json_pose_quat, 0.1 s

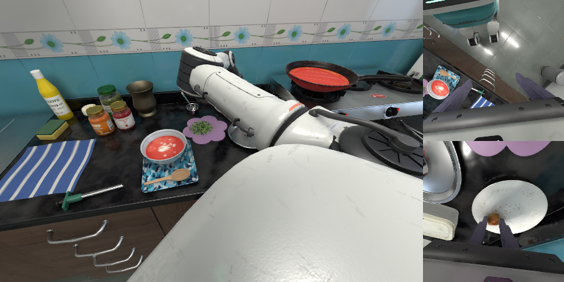R 415 -744 28, -12 -48 -87, 97 -26 0, 34. L 372 90 321, 0 0 -100, 0 100 0, 128. Camera 118 -68 456, 42 -60 -68, -82 -57 0
{"right": {"position": [0.415, -0.744, 0.028], "rotation": [0.158, 0.766, 0.589, -0.203], "gripper": 0.034}, "left": {"position": [0.372, 0.090, 0.321], "rotation": [0.000, -0.001, 1.000, 0.000], "gripper": 0.128}}

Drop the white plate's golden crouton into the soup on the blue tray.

{"right": {"position": [0.415, -0.744, 0.027], "rotation": [0.158, 0.766, 0.589, -0.202], "gripper": 0.031}, "left": {"position": [0.372, 0.089, 0.321]}}
